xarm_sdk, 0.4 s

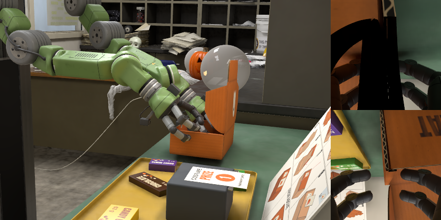R 687 -192 84, 78 5 -62, -7 100 0, 41, tips 18 -28 131, 18 28 131, -18 28 131, -18 -29 131. L 721 19 23, 75 0 -66, 0 100 0, 10, tips 19 10 129, 18 -16 126, -18 -9 128, -18 13 129. Base. Camera 935 -1198 369, -31 93 -22, 95 32 3
right.set_servo_cartesian([687.2, -191.6, 83.7, -179.9, 51.7, -175.9])
right.set_gripper_position(275)
right.move_thumb(18.4, -28.4, 130.5)
right.move_index(18.4, 28.5, 130.6)
right.move_middle(-18.4, 28.3, 130.7)
right.move_ring(-18.4, -28.7, 130.7)
left.set_servo_cartesian([720.5, 19.5, 22.6, -179.7, 48.8, -179.9])
left.set_gripper_position(67)
left.move_thumb(18.8, 9.6, 129.2)
left.move_index(18.4, -16.3, 126.0)
left.move_middle(-18.4, -9.5, 128.2)
left.move_ring(-18.4, 12.7, 129.3)
base.move(0.0, 0.0, 0.0)

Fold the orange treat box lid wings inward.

right.set_servo_cartesian([718.2, -190.4, 45.5, -180.0, 50.9, -177.0])
right.set_gripper_position(194)
right.move_thumb(18.4, -23.4, 130.5)
right.move_index(18.4, 21.0, 130.5)
right.move_middle(-18.4, 20.8, 130.7)
right.move_ring(-18.4, -21.2, 130.7)
left.set_servo_cartesian([717.8, 23.2, 18.6, -180.0, 50.9, -179.9])
left.set_gripper_position(121)
left.move_thumb(18.8, 12.9, 129.4)
left.move_index(18.4, -21.1, 126.1)
left.move_middle(-18.4, -13.5, 128.2)
left.move_ring(-18.4, 16.3, 129.5)
